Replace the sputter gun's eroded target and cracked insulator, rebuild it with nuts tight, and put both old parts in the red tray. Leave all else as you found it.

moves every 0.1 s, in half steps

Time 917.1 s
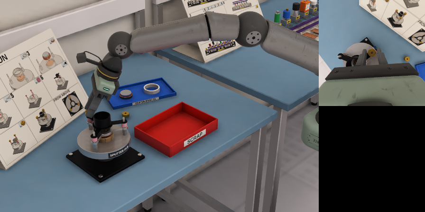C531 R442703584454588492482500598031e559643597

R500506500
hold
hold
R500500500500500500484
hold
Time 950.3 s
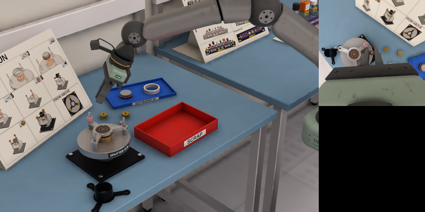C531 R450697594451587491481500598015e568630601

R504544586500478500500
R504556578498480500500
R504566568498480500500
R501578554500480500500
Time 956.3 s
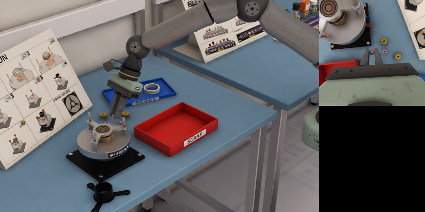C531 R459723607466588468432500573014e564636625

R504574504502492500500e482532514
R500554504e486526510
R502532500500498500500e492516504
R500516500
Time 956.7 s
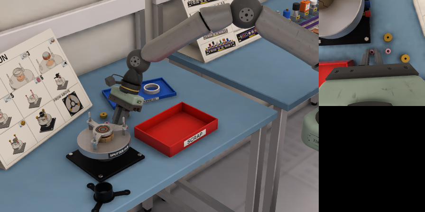C531 R459734608467588467429500571014e560642627

R500506500
hold
hold
R500502500500500500515
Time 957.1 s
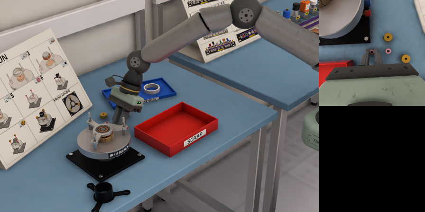C531 R459734608467588467429500571017e560642627

hold
hold
hold
R500492500
R500482500
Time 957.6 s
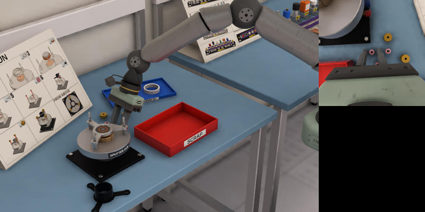C531 R459733608467588467429500571029e560642627

R500462500500502500500
R500436500502506498500
R500416496504512498540
R500408492504516496500
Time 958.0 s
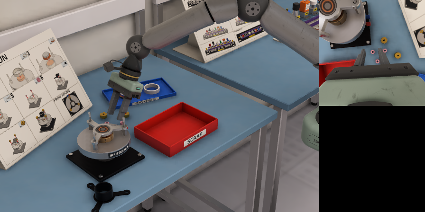C531 R459721607466589470433499574038e564636624

R498408490504518494500
R496406484504520492500
R495410472506524492500
R495412464506526492500
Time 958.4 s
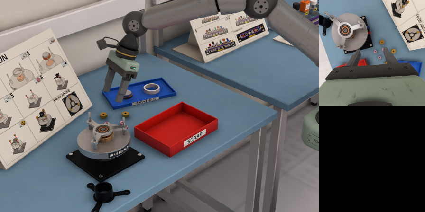C531 R459697602467592480448500586069e567630615

R495424450506524492500
R490440434504524492500
R488468418504524492500
R488500412504522492500
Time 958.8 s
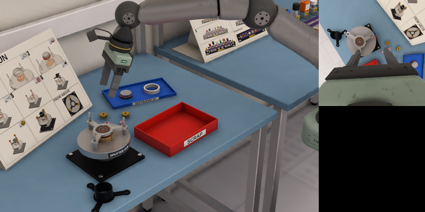C531 R457687587470595489465500594069e565633603

R488528416504520492500
R488552428502518494500
R493568450502514496500
R497574476500508498500
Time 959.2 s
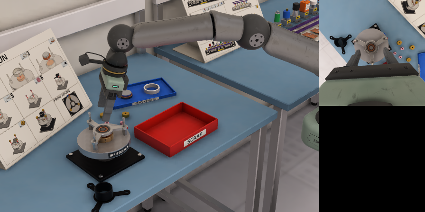C531 R455697574473596494476499597069e560644593

R500568494
R500554500
R500538498500500500500
R500524500
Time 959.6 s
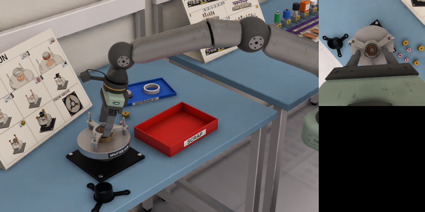C531 R455709573473596494477500597069e560645592

R500510500
R500502500
hold
R500502502500500500460
R500500502500500500460
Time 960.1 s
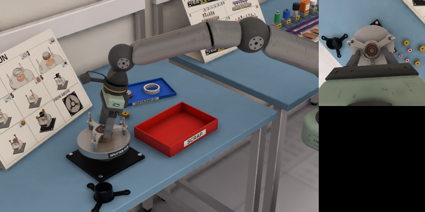C531 R455711573473596494477500597058e559645592

R500500500500500500460
R500500500500500500490
R500500500500500500490
R500500500500500500490
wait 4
R500486500
R500468500
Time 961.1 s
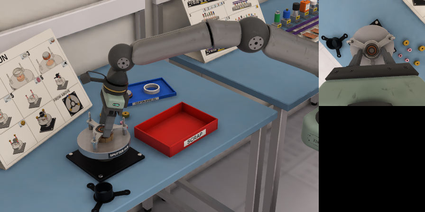C531 R455710573473596494477500597058e559645592

R500452500
R502444502
R510446508
R520456520500496500500
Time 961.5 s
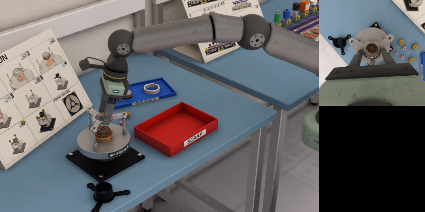C531 R456699574473596494477500597058e561643593

R543470541500492500500
R565486559500490500500
R580494568500488500500
R580502568500488498500
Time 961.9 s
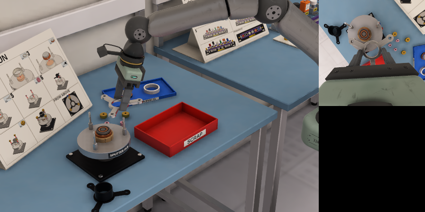C531 R466695584473596492471500596058e573624599

R578508570500488498500
R578512570500486500500
R578514570500484500500
R578516568500482498500
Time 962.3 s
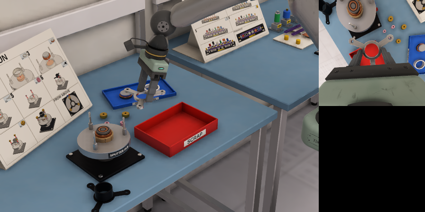C531 R486698601474596489460500592058e586612609

R578518568500482498500
R578520568500484500500
R576522568500484500500
R576524568500484498500
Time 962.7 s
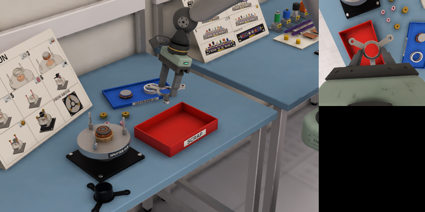C531 R503703616476596486448500585058e597605616

R576526568500484498500
R574528566500484500500
R574534566500486500500
R572540566500488500500
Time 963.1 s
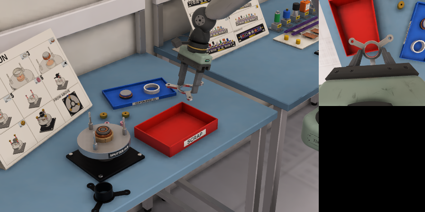C531 R520710631478596483438500579058e605602623

R567548560500488498500
R557556551502490498500
R537566531502494500500
R516572514500496500500
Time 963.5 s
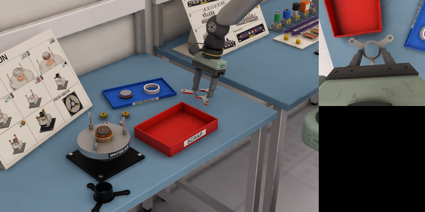C531 R531720642479596482433500574058e604603629

R504564506
R502550502
R502532500
R500516500
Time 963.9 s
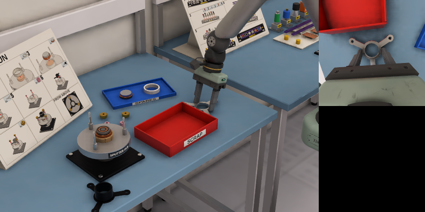C531 R532734643480596481432500573058e598608634

R500504500
hold
hold
R500502500500500500511
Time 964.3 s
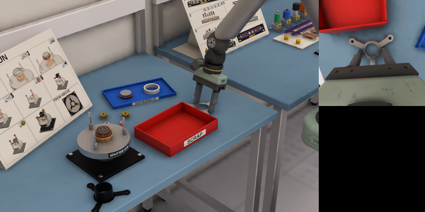C531 R532735643480596481432500573059e597608634

hold
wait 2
R500500498
R500488498
R498474498
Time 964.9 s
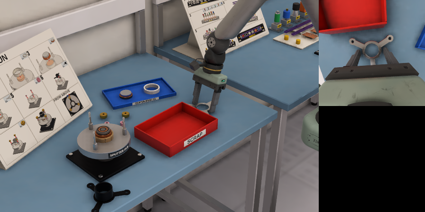C531 R532734643480596481432500573069e598607633

R490452490500502500500
R477438479500506500492
R459436463500508500500
R443442451500510500500
